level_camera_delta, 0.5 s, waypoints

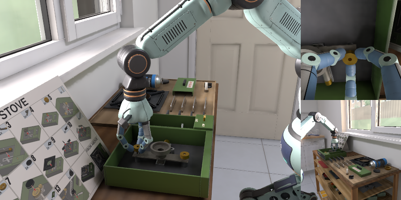R -51 433 739, -1 100 0, -68 0 74, 19, tips 0 -18 147, 15 8 146, -15 8 146. Base. Camera 497, -1 37 93, 100 3 0

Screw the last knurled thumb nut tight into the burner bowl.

R500505500500500500501t500498500i502501500m499501500 B500500500
